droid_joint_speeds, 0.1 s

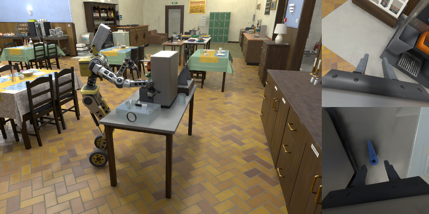R joints 57 28 -38 44 46 -91 24, 572 -355 68, 0 0 -100, -37 -93 0, 50. L joints 25 12 -7 127 10 -109 13, 481 220 236, 64 0 -77, -1 -100 0, 39. Torso joints 406. Base. Camera 425 -2385 856, 11 92 -38, 99 -12 0

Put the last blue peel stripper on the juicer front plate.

[0.00, 0.00, 0.00, 0.00, 0.00, 0.00, 0.00, 0.54, 0.00, 0.00, 0.00, 0.00, 0.00, 0.00, 0.00, 0.64, 0.000, 0.000, 0.000, 0.00]
